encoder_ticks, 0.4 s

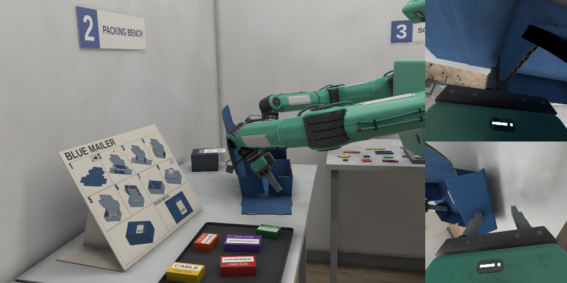R joints 70 62 -73 103 101 -73 39, 570 -284 78, 4 45 -89, -4 -89 -45, 69. L joints 83 15 -96 71 -66 99 -124, 561 41 36, -56 0 -83, -1 -100 1, 2. Torso joints 514. Base. Camera 641 1388 449, 9 -98 -19, -100 -8 -4
2841,2758,1220,3222,3194,1221,2494,69,2993,2218,951,2851,1302,3178,632,2,514,0,0,2048

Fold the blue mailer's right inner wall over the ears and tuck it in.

2937,2639,1166,3246,3066,1069,2674,79,2983,2212,945,2839,1301,3176,627,0,515,0,0,2048
